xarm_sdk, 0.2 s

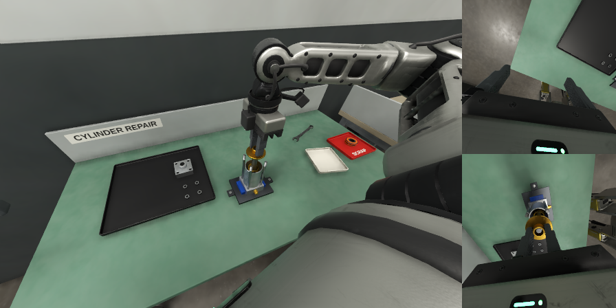R 331 -272 192, 0 0 -100, -98 21 0, 23. L 395 257 253, 0 0 -100, 0 -100 0, 110. Base. Head -33 45. Camera 108 -44 477, 59 -39 -71, -54 -84 0
right.set_servo_cartesian([330.7, -271.9, 191.8, -180.0, 0.0, -102.4])
right.set_gripper_position(180)
left.set_servo_cartesian([394.9, 256.7, 252.8, 180.0, 0.0, 0.0])
left.set_gripper_position(850)
base.move(0.0, 0.0, 0.0)
head.move(-33.0, 44.9)

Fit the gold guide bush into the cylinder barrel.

right.set_servo_cartesian([330.7, -271.9, 186.8, -180.0, -0.1, -102.4])
right.set_gripper_position(3)
left.set_servo_cartesian([394.9, 256.8, 252.8, 180.0, 0.0, 0.0])
head.move(-32.9, 44.9)
